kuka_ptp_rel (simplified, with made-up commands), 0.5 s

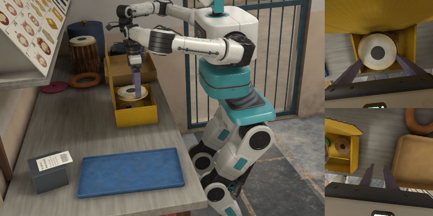R joints 101 57 -91 104 -82 98 -133, 444 -287 162, -1 -1 -100, 1 -100 1, 34. L joints 106 10 -100 90 -76 83 -101, 437 -10 134, 3 1 -100, 2 -100 -1, 124. Torso joints 300. Base. Camera 503 1495 803, -10 -88 -46, -99 15 -6

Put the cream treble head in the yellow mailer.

R: PTP_REL {A1 -0.10, A2 0.14, A3 -0.04, A4 0.15, A5 -0.09, A6 -0.14, A7 0.00}
L: PTP_REL {A1 -7.16, A2 -5.75, A3 -5.98, A4 -3.73, A5 -5.93, A6 -7.45, A7 1.64}
L: GRIP(114.2)
SET_torso({t1 1.1})
